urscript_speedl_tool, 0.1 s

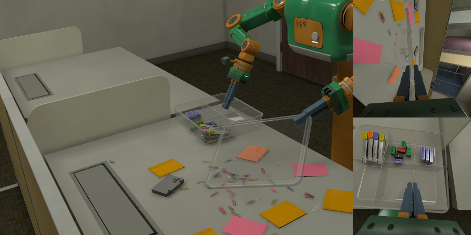R 120 625 1502, -46 87 -20, -40 0 92, 2. L 284 524 1099, -89 44 -15, -39 -89 -24, 9. Camera 668, -4 40 92, 100 10 0

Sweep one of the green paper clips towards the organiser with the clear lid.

speedl(in_tool([0.000, 0.000, 0.000, 0.00, 0.00, 0.00]), a=5) # right
rq_move(243) # right
speedl(in_tool([0.004, -0.016, -0.023, 0.01, -0.05, 0.03]), a=5) # left
rq_move(236) # left
